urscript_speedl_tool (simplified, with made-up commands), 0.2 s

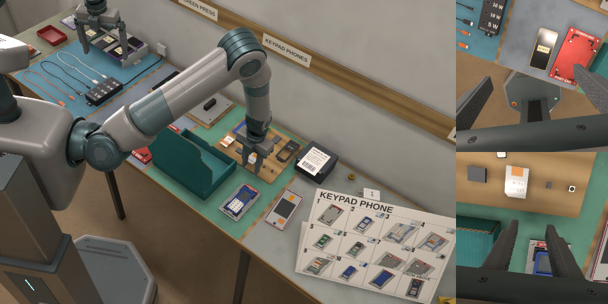R 143 1222 929, 0 100 -1, 78 0 -62, 43. L -378 931 1187, 0 100 0, 99 0 -16, 128. Base. Camera 1279, 4 77 63, 100 -5 0

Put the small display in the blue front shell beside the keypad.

right: speedl(in_tool([0.152, -0.083, 0.003, 0.00, 0.00, 0.00]), a=5)
right: rq_move(169)
left: speedl(in_tool([0.000, 0.000, 0.000, 0.00, 0.00, 0.00]), a=5)
left: rq_move(0)
set_base([0.000, 0.000, 0.00])
